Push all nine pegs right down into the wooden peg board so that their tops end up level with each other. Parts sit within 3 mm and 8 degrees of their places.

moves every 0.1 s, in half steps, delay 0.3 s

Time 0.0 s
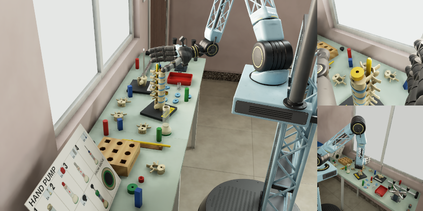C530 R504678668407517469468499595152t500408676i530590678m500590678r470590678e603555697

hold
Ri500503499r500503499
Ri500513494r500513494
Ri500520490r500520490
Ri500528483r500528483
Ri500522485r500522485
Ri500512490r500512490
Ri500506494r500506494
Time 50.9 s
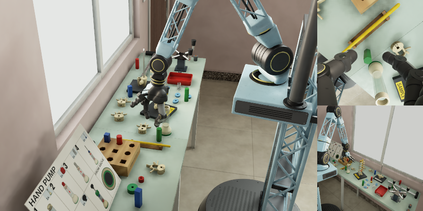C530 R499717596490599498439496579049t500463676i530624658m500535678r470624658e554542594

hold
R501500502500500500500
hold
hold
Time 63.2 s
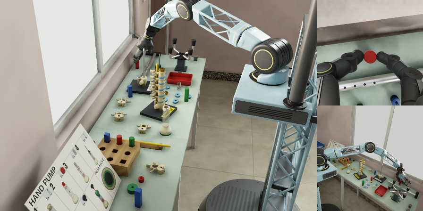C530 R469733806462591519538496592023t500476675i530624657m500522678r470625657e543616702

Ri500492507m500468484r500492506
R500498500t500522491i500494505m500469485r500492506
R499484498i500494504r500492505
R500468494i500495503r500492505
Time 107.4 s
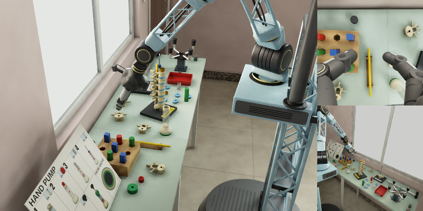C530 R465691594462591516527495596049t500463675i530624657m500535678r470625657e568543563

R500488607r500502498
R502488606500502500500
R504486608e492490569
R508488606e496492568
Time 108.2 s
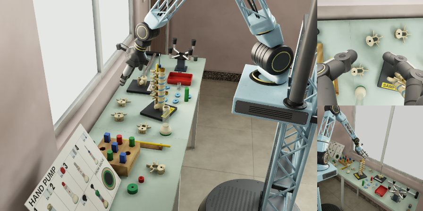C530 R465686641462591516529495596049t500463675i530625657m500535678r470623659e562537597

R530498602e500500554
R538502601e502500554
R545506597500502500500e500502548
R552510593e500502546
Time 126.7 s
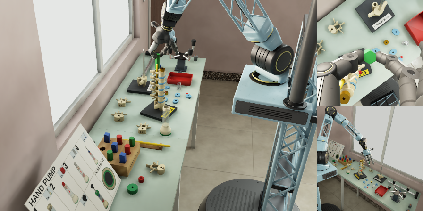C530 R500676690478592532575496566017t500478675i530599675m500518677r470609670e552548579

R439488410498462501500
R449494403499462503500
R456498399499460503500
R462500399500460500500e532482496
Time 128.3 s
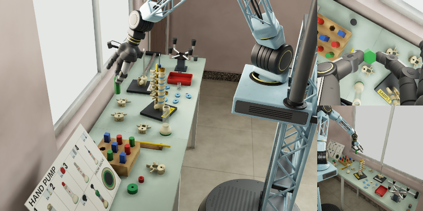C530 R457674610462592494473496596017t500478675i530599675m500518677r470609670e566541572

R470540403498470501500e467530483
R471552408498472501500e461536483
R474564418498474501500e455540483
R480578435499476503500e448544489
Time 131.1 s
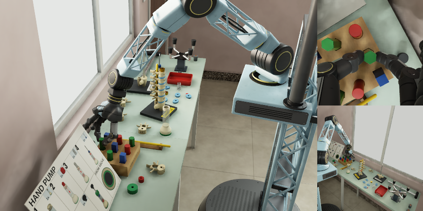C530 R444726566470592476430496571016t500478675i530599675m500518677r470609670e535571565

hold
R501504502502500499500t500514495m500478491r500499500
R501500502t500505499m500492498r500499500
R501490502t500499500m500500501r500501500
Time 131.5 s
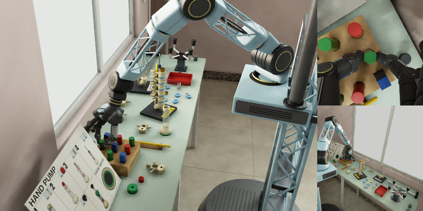C530 R444728566470592476430496571016t500478675i530599675m500518677r470609670e534572565

R501480502m500501500r500501500
R503466501t500500499r500499501
R505454503t500500499m500500499r500500501
R513440507498496501500t500497499i500502499m500503499r500501499
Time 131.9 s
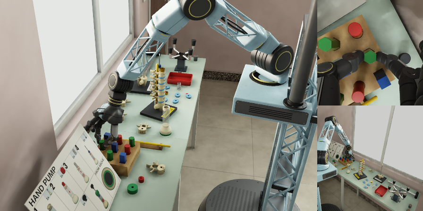C530 R444727566470593477430495571019t500477676i530599675m500519678r470607670e535572564

R521424512496494501500t500492500i500513492m500508500r500509493e540446521
R533416525494490502500t500489501i500519488m500512500r500507495e546436532
R547418529492488502500t500487501i500518487m500513501r500516488e549432543
R554422533490486503500t500487501i500512491m500513501e550432554
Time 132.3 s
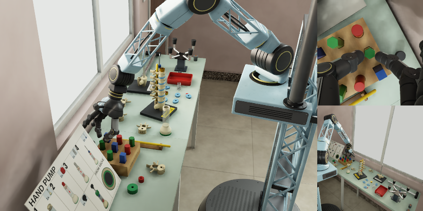C530 R445718566470592476429495571021t500476675i530599675m500520678r470608670e539565566

R559426536490486503500t500487500i500508493m500512500r500509493e553436555
R560426538490486503500t500487500i500505495m500512500r500505496e554440552
R557426537492486500500t500489500m500510500r500504496
R554428533492488500500t500494500i500505496
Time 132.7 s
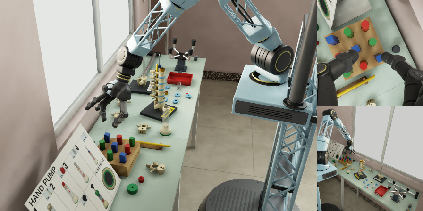C530 R454701572470590469424497565047t500464676i530619662m500534678r470619662e550551574

R551436528494490500500i500505496
R540452521r500504496
R526468515i500503497
R511486507499498498500
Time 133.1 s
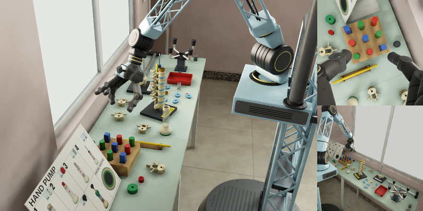C530 R466685579471587461418498558072t500451676i530620661m500546678r470622660e562539585

hold
R500500500
hold
hold
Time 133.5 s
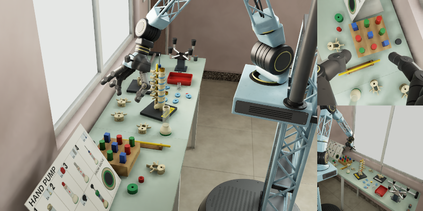C530 R472677582472587459417499555073t500451676i530624657m500547678r470621660e570534590

hold
hold
hold
hold
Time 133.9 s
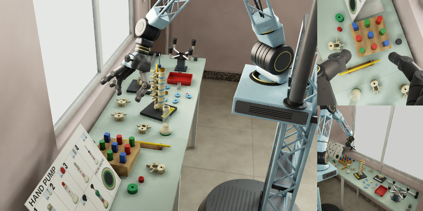C530 R472677582472587458417500555073t500451676i530625657m500547678r470621660e570534590

hold
hold
hold
hold
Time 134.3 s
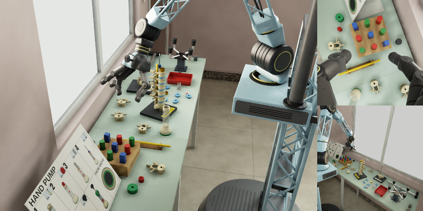C530 R472677582472587458417500555073t500451676i530625657m500547678r470621660e570534590

hold
hold
hold
hold
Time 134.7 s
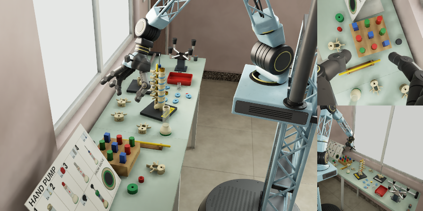C530 R472677582472587458417500555073t500451676i530625657m500547678r470621660e570534590

done
